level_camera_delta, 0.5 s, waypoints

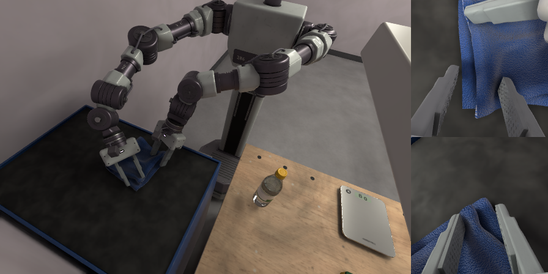R -184 592 294, 43 71 -56, -80 0 -60, 41. L -126 589 383, -39 85 -36, -68 0 74, 52. Camera 613, 7 76 65, 100 -9 0

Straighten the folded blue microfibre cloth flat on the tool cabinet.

R495453503500500500500 L504457503500500500499
